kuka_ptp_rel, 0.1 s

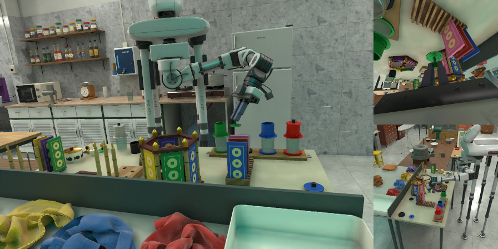R joints -95 103 95 99 45 70 72, 654 252 205, 21 -51 -83, 92 38 0, 11. Torso joints 645. Base. Camera 1581 83 416, -97 -2 -24, 0 100 -8

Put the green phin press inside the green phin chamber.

PTP_REL {A1 -1.72, A2 -0.23, A3 -0.37, A4 2.03, A5 0.11, A6 2.07, A7 2.94}
GRIP(7.5)
SET_torso({t1 1.0})
